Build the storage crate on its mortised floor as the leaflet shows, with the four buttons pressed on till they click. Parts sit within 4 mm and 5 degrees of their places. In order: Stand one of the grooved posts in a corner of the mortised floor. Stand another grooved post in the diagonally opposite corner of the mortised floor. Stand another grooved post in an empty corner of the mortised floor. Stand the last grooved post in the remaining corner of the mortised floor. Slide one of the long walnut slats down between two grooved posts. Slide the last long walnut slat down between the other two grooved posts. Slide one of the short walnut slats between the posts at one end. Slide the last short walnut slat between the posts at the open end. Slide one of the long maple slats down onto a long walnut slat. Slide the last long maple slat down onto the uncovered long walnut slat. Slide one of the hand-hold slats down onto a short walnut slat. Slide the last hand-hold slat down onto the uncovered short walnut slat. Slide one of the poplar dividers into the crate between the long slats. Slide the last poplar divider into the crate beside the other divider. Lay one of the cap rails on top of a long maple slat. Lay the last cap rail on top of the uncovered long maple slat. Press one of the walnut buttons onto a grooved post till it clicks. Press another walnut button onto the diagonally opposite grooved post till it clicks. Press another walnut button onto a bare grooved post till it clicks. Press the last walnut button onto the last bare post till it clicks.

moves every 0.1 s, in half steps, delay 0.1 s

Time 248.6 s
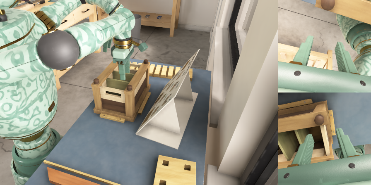C537 R481608422502600500474501404044e450551358 L454614497475597506475499403044e418557547

R421512460
R425526460
R435530464
R452524475
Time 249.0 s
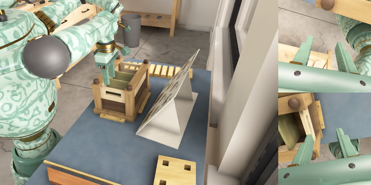C537 R466610414501600500474500404044e448550346 L454614497475597506475499403044e418557547

R468518484
R483510493
R492504497
hold
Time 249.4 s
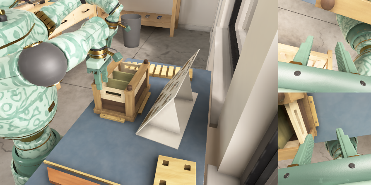C537 R461614411501600500474500404044e448551341 L454614497475597506475499403044e418557547

hold
hold
L498498513
L496494531
L494490560
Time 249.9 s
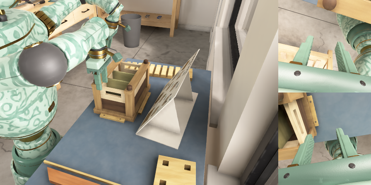C537 R460614411501600500474500404044e448551341 L454614499475597506475500403044e418557548

L491486583
L490486594
L492484595
L493486584
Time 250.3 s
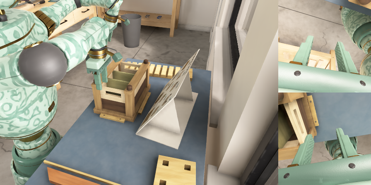C537 R460614411501600500474500404044e448551341 L452611516476597505476499403044e408564553

L495490566e468518508
L495492547e479502503
L496494531e487496501
L496496517e490496501
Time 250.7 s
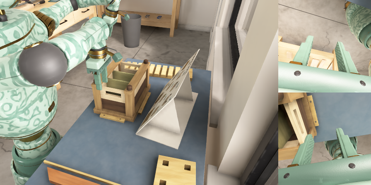C537 R460614411501600500474500404044e448552341 L451609529476597505475499403044e400569556

hold
hold
hold
hold
